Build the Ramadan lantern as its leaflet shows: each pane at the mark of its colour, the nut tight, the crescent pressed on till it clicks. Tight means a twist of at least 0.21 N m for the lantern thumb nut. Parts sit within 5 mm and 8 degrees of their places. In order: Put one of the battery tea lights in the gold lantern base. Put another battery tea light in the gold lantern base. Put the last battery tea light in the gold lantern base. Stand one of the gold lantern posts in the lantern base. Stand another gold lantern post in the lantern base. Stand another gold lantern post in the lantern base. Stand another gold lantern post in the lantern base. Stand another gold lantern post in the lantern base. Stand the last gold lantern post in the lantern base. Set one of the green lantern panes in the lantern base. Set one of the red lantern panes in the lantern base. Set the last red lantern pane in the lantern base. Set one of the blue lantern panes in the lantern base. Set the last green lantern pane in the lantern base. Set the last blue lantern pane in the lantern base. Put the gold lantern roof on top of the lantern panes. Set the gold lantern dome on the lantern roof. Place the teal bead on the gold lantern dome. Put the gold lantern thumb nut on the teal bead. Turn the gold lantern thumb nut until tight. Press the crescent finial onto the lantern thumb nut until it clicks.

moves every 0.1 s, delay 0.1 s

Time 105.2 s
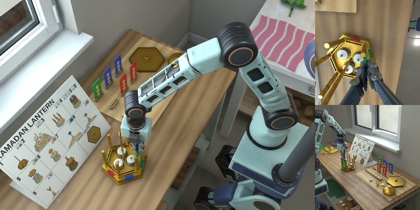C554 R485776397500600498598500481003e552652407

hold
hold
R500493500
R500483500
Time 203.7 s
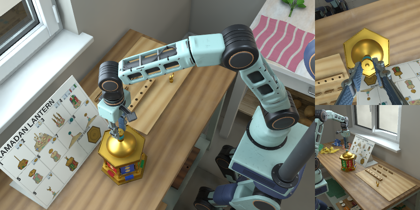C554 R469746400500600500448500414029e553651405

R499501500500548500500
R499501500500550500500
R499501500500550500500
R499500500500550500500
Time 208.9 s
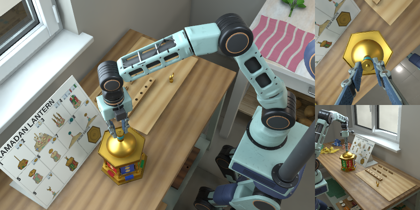C554 R469746400500600500589500547029e551653419

R499500500500512500500
R499500500500532500500
R499500500501546500500
R499500499501551500500
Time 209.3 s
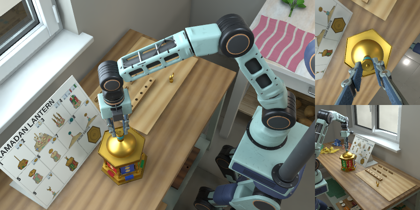C554 R469746400500600500600500509029e552652416

R499500500500553500500
R499500500500551500500
R498500500500551499500
R498500500500553499500
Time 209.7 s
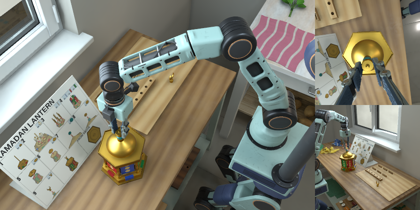C554 R469746400500600500578500437029e552652412

R498500500500553500500
R498500500500552500500
R498500500500552500500
R498500500500552501500
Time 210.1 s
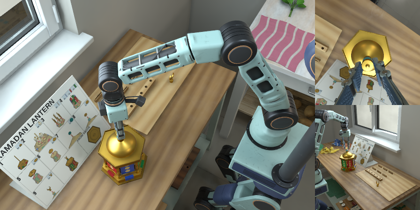C554 R469746400501600500512500401028e552652408

R498500501500553501500
R498500501500553500500
R498500501500552500500
R498500501501552500500
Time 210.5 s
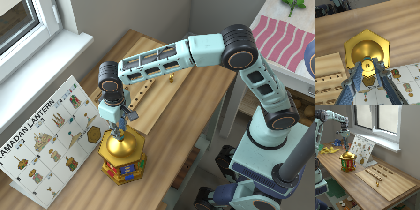C554 R469746400501600499439500421028e553652404

R498500501501552500500
R498500501501552500500
R498500501501553500500
R498500501501552500500e500502486
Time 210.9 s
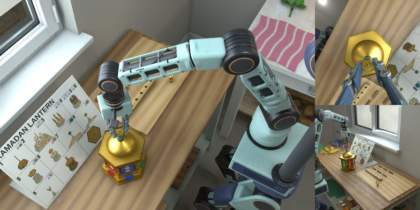C554 R469746400500600500401500486028e553652400

R498500502501552500500
R498500502501552500500
R499500502500552500500
R499500502500552500500
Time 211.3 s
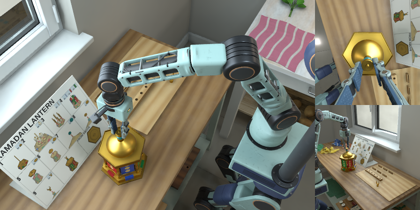C554 R469746400500600500414500550028e553652396

R499500502500553499500
R499500501500552499500
R499500501500540500500
R499500501500520500500
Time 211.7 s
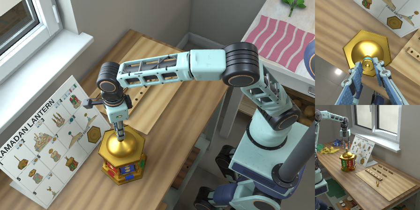C554 R469746400500600500476500597028e553654391

hold
hold
R499500501500500500510
R499500501500500500509
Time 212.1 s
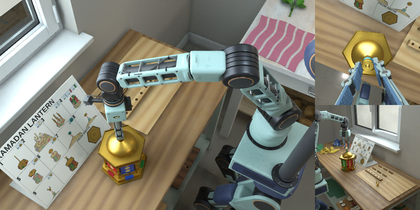C554 R469746400500600500481500598031e553654390

R500500501
hold
R501500500500496500500
R500500500500477500500
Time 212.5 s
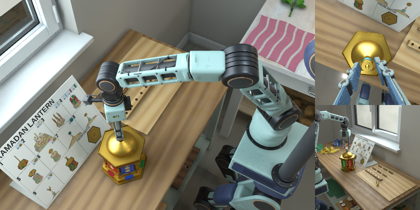C554 R469746400500600500481500598038e553654391

R500500500500457501500
R500500500500447501500
R501500500500445500500
R500500500500445500500
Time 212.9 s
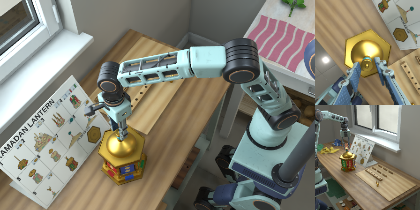C554 R469746400500600500426500567038e553653394

R500500500500445500500
R500500500500444500500
R500500500500445500500
R500500500500445500500
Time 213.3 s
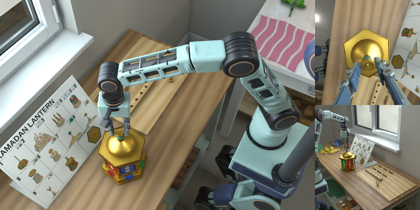C554 R469746400500600500402500480038e553652400

R500500500500445500500
R500500500499445500500
R500500500499445500500
R500500500500444500500
